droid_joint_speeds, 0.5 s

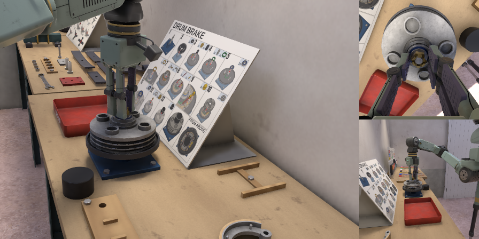R joints 57 113 -70 113 -61 98 99, 623 47 135, 0 0 -100, -59 -81 0, 29. Torso joints 567. Base. Camera 672 -670 410, 9 92 -39, 100 -7 7

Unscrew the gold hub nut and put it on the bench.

[0.00, -0.02, 0.01, 0.00, -0.01, 0.01, 1.13, 0.92, 0.001, 0.000, 0.000, 0.000]
